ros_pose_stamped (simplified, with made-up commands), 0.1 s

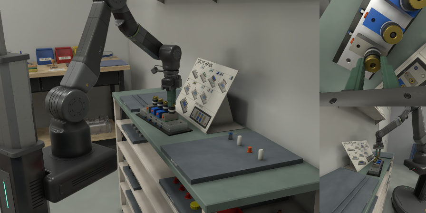R 551 -108 113, 0 0 -100, 98 18 0, 24. Base. Camera -715 -1007 548, 76 58 -28, 60 -80 -3
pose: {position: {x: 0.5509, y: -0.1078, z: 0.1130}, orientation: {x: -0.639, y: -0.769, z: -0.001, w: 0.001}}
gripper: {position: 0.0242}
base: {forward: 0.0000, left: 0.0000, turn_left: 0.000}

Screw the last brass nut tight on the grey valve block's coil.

pose: {position: {x: 0.5518, y: -0.1080, z: 0.1124}, orientation: {x: -0.801, y: -0.599, z: 0.000, w: 0.001}}
gripper: {position: 0.0002}
base: {forward: -0.0001, left: -0.0002, turn_left: 0.000}
